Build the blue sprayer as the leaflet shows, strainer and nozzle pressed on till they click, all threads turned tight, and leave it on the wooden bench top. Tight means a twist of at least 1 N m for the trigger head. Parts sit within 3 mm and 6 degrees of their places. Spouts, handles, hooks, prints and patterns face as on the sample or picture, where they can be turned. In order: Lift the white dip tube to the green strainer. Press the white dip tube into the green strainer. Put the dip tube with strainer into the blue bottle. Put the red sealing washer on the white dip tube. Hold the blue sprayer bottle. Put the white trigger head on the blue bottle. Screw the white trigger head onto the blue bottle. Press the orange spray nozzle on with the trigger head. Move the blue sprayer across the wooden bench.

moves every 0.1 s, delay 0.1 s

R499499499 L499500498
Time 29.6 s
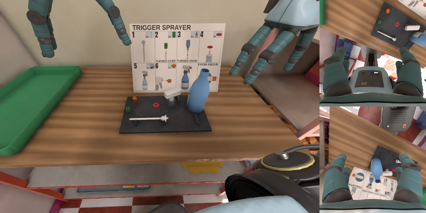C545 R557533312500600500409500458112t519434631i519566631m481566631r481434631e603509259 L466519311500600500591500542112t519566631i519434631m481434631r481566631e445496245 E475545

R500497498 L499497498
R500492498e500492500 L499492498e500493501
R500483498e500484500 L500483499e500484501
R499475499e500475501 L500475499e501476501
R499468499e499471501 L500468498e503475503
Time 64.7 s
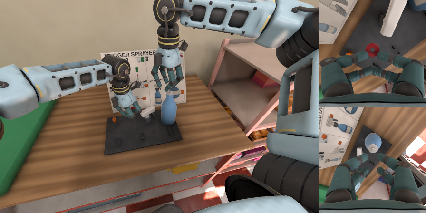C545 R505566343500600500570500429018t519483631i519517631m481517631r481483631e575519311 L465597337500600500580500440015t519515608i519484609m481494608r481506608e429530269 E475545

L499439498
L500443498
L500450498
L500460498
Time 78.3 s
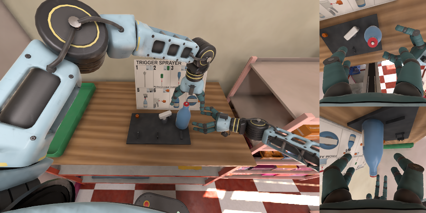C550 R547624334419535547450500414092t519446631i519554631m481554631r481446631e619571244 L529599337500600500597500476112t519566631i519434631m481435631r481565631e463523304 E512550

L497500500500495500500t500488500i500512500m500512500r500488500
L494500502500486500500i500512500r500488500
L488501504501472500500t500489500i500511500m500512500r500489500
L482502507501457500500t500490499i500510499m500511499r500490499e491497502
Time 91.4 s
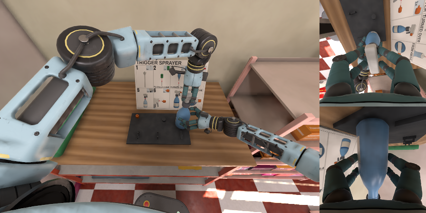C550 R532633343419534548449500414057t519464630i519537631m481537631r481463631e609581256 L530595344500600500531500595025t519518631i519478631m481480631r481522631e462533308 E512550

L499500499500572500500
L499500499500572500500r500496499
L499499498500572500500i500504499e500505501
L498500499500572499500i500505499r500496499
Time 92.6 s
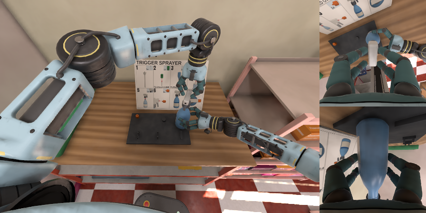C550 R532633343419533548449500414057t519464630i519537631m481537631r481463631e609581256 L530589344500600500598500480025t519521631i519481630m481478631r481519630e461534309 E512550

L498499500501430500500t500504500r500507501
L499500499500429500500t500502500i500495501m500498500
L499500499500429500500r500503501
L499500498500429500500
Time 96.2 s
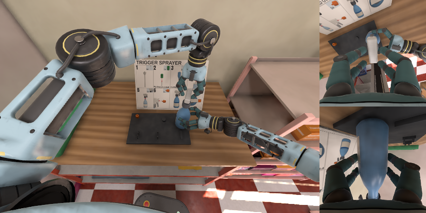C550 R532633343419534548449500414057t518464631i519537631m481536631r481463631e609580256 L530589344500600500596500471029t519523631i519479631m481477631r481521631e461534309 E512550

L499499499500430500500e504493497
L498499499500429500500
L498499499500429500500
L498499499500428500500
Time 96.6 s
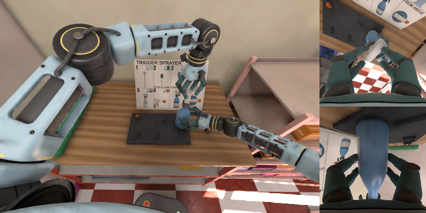C550 R532633343419534547450500414057t518464631i519537631m481536631r481463631e609581256 L530589344500600500587500550036t519526631i519475631m481474631r481525631e462532308 E512550

L499500499500428500500
L499500499500428500500
L499500499500429500500
L498499498500429500500
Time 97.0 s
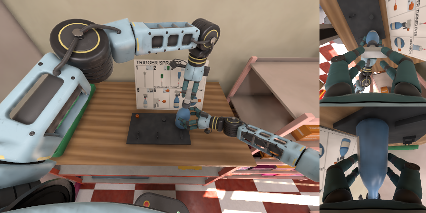C550 R532633343419533548450500414057t518464631i519537631m481536631r481463631e609581256 L530589344500600500511500599036t519526631i519474631m481474631r481525631e462530307 E512550

L498499498500429500500
L498499499500429500500
L499500499500429500500e507493495
L499499499500430500500
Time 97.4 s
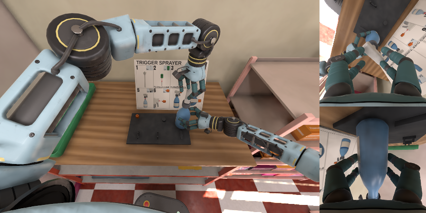C550 R532633343419534548450500414057t518464631i519537631m481536631r481463631e609581256 L530589344500600500434500575036t519526631i519474631m481474631r481525631e463527306 E512550

L499499499500447500500
L498499499500469500500
hold
hold
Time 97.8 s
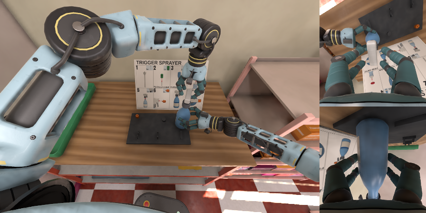C550 R532633343419533548450500414057t518464631i519537631m481536631r481463631e609581256 L530589344500600500407500537036t519526631i519474631m481474631r481525631e464526305 E512550

hold
hold
L499511498500495500500
L499521498500494500500
L499520498500512500500
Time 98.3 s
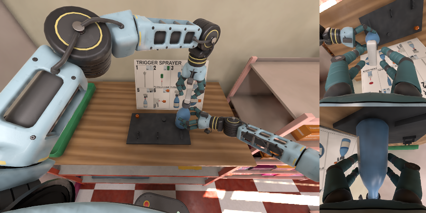C550 R532633343419533548450500414057t518464631i519537631m481536631r481463631e609581256 L530590344500600500407500536036t519526631i519474631m481474631r481525631e464526305 E512550

L498512499500536500500t500496500i500504500m500504500r500496500
L498504499500554500500t500493498i500510497m500510497r500490497
L498500499500561500500t500496500i500504500m500504500r500497500
L498500499500564500500t500493498i500512497m500511497r500488497
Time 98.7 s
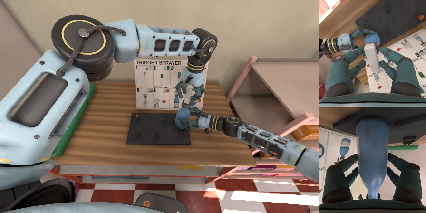C550 R532633343419534548449500414057t518464631i519537631m481536631r481463631e609581256 L530595344500600500427500568029t519521631i519476631m481479630r481523631e463530306 E512550

L499500499500565499500t500488496i500523492m500518493r500478492
L499500499500565499500t500502501i500502500m500498501r500498500
L498500499500565500500m500493502
L498499499500565500500t500507502m500492502
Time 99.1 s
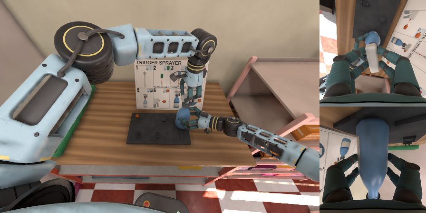C550 R532633343419534548449500414057t518464631i519537631m481536631r481463631e609580256 L530595344500600500484500599021t519516629i519479631m481485629r481521631e462532307 E512550

L498500499500565500500t500503501r500499500
L499500499500565500500m500498501
L499500499500565500500t500499500i500503500r500498500e501504500
L499500499500565500500i500504499m500501500
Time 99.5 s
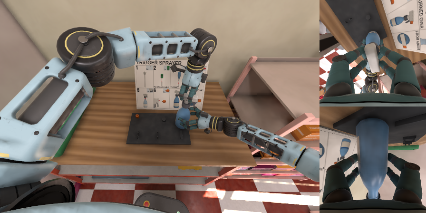C550 R532633343419534548449500414057t518464631i519537631m481536631r481463631e609580256 L530595344500600500556500583031t519522632i519476632m481478631r481523631e462534308 E512550

L498500499500565500500r500497500
L498500499500565499500
L498500499500565499500i500504499r500496499
L498500499500565500500i500505499
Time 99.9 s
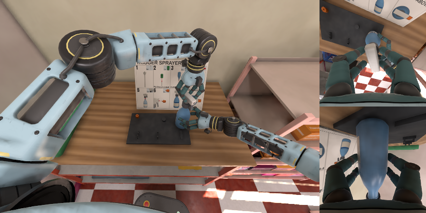C550 R532633343419534548449500414057t518464631i519537631m481536631r481463631e609580256 L530595344500600500599500513029t519521631i519477631m481478631r481523632e461536309 E512550

L498498499500561500500
L499488499500544500500r500496499
L499478499500520500500r500495499
L499479499501486500500i500505499r500495498
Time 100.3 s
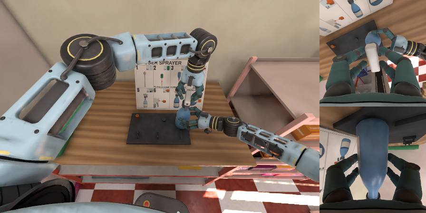C550 R532633343419534548449500414057t518464631i519537631m481536631r481463631e609580256 L530594344499600500588500452028t519521631i519477631m481478631r481523632e461536309 E512550

L499486498501457499500t500505500i500500499m500496500r500499498
L498495498500438500500i500496500r500503500
L498499499500431500500i500494500r500506501
L498500499500429500500e504493497
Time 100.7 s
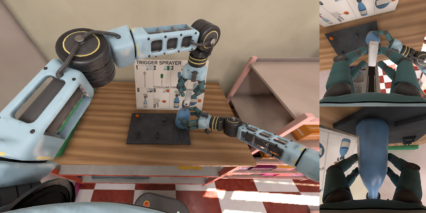C550 R532633343419534548450500414057t518464631i519537631m481536631r481463631e609581256 L530590344500600500599500487030t519525631i519479631m481476631r481521630e461534309 E512550

L499500499500429500500i500497500
L499499498500429500500
L499499498500429500500
L498499499500428500500
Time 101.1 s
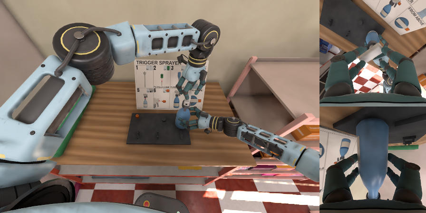C550 R532633343419533548450500414057t518464631i519537631m481536631r481463631e609581256 L530590344500600500570500572036t519526631i519474631m481474631r481525631e462531307 E512550

L498499499500428500500
L498499499501428500500
L498500499500429500500
L498500499500429500500
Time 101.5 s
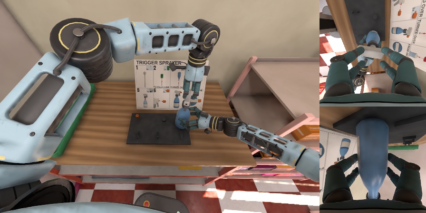C550 R532633343419534548450500414057t518464631i519537631m481536631r481463631e609581256 L530590344500600500493500600036t519526631i519474631m481474631r481525631e463529306 E512550

L499499499500429500500e506493495
L499499499500429500500
L499501499500432500500
L498511499500452500500
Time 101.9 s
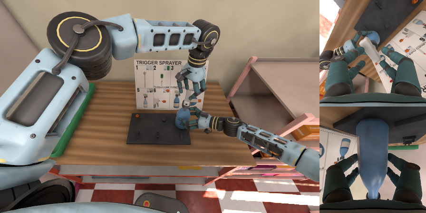C550 R532633343419533548450500414057t518464631i519537631m481536631r481463631e609581256 L530590344500600500422500563036t519526631i519474631m481474631r481525631e464526305 E512550

L498520499500478500500
L498519499500514500500
L498512499500543500500t500495500i500504500m500504500r500496500
L498504499500561500500t500492498i500510498m500511497r500489497
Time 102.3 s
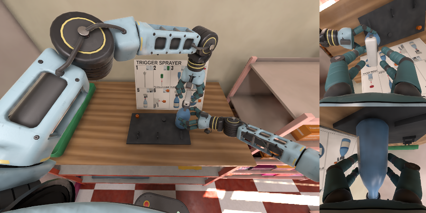C550 R532633343419534548450500414057t518464631i519537631m481536631r481463631e609581256 L530595344500600500412500547036t519526631i519474631m481474631r481525631e464529306 E512550

L498500498500568499500t500496500i500499500m500504500r500497500
L498500498500571500500t500493498i500513497m500511497r500487496
L499500499500572500500t500487495i500524491m500519492r500476491
L499500499500572500500t500502500i500504500m500497501r500498500
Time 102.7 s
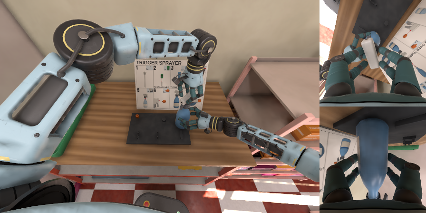C550 R532633343419534548449500414057t518464631i519537631m481537631r481463631e609581256 L530596344500600500471500596026t519518630i519476631m481483629r481522631e463532307 E512550

L499500499500571500500t500506502
L498500499500571499500t500508503i500500501m500491503
L498500499500572499500t500503501m500495501e499505502
L498500499500572500500i500503500m500498501
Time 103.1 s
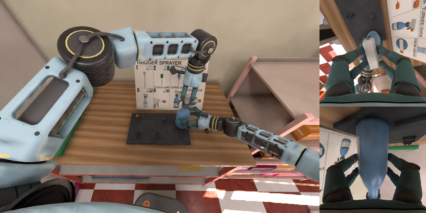C550 R532633343419534548449500414056t518464631i519537631m481536631r481463631e609580256 L530596344500600500541500591029t519521631i519476631m481480631r481523631e462534308 E512550

L498500499500572500500i500504500r500497500
L499500499500572500500m500501500
L499500499500572499500i500505500
L498501499500571499500i500505499r500496499
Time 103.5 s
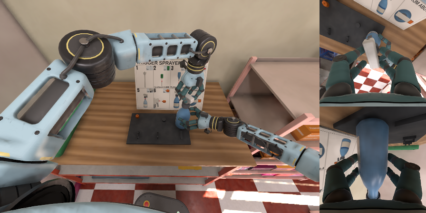C550 R532633343419534548449500414056t518464631i519537631m481536631r481463631e609581256 L530596344500600500598501520030t519522631i519477632m481478631r481524632e462536309 E512550

L498499499500568499500r500495499
L498489499500548500500
L499479499500523500500
L499479499500487500500i500505498r500494498
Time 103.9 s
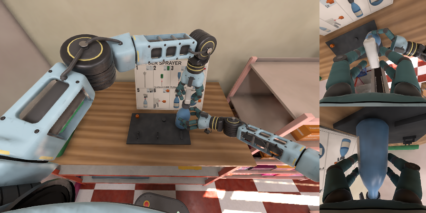C550 R532633343419534548449500414056t518464631i519537631m481536631r481463631e609581256 L530596344500600500590500456029t519522631i519478632m481478631r481524632e461537309 E512550

L499486499501458500500t500504500i500500498m500496500r500498498
L498495498500438500500i500496499r500503499
L498498499500431500500i500494500r500506500e503493497
L498499499500429500500i500495501r500505501
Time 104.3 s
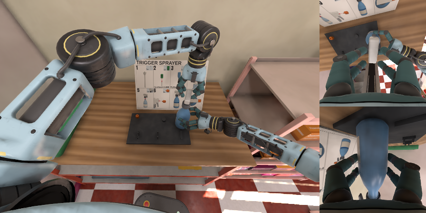C550 R532633343419534548450500414056t518464631i519537631m481536631r481463631e609581256 L530590344500600500600500497032t519525631i519478630m481475631r481522630e461534308 E512550

L499499499501429500500
L499500499501429500500
L499500498500429500500
L499500499500429500500
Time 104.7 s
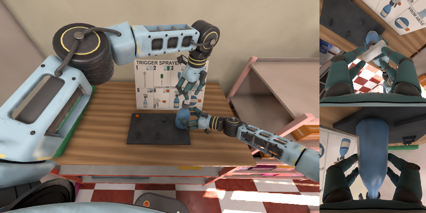C550 R532633343419534547450500414056t518464631i519537631m481536631r481463631e609581256 L530590344500600500570500572036t519526631i519474631m481474631r481526631e462531307 E512550

L498499499500428500500
L498499499500428500500
L498499498500428500500
L498499499500429500500e505492495
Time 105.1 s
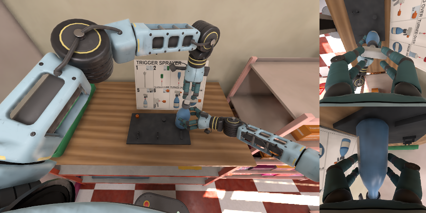C550 R532633343419533548450500414056t518464631i519537631m481536631r481463631e609581256 L530590344500600500493500600036t519526631i519474631m481474631r481526631e463530307 E512550

L499499499500429500500
L499499499500429500500
L499499499500432500500
L498499499500452500500
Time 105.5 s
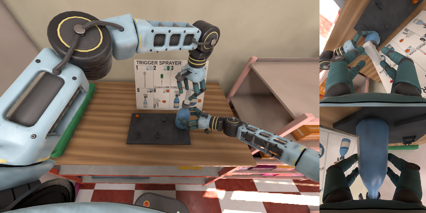C550 R532633343419533548450500414056t518464631i519537631m481536631r481463631e609581256 L530590344500600500422500563036t519526631i519474631m481474631r481526631e464526305 E512550

L498499499500474500500
hold
hold
hold
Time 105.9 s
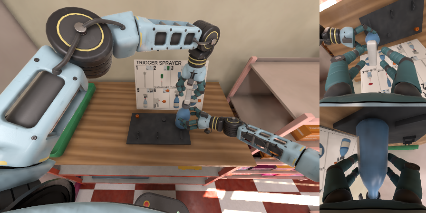C550 R532633343419534548450500414056t518464631i519537631m481536631r481463631e609581256 L530590344500600500406500534036t519526631i519474631m481474631r481526631e464526305 E512550

hold
L498513499500496500500
L498525499501492500500
L498524499
hold
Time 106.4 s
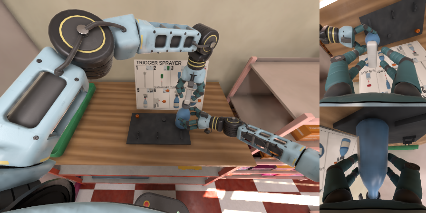C550 R532633343419534548450500414056t518464631i519537631m481536631r481463631e609581256 L530595344499600500404499529036t519526631i519474631m481474631r481526631e465528305 E512550

hold
L499500498500499499500
hold
Lt500495500i500505500m500506500r500495500
